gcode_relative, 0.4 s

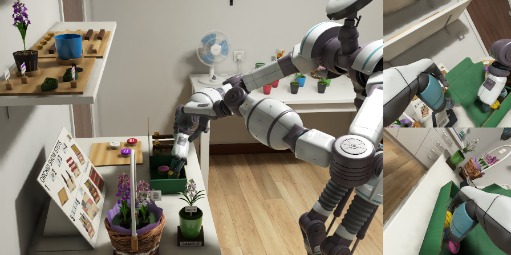R 742 -137 29, 27 -11 -96, 35 94 -1, 30, tips 21 22 153, 22 92 155, 9 55 79. L 738 -1 265, 37 -21 -90, -78 45 -43, 23, tips 22 -28 154, 22 -88 154, 9 -54 93. Base. Camera 1151 1483 936, -26 -88 -39, -96 28 1

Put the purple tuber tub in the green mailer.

T1 G91 G1 X7.6 Y-22.4 Z51.2 A1.3 B0.0 C2.3 S49.2
T1 M100 (thumb) -0.1 -11.0 0.0
T1 M100 (index) 0.5 11.6 0.1
T1 M100 (middle) 0.0 -0.5 11.9
T2 G91 G1 X0.0 Y0.0 Z0.0 A0.0 B0.0 C0.0 S23.1
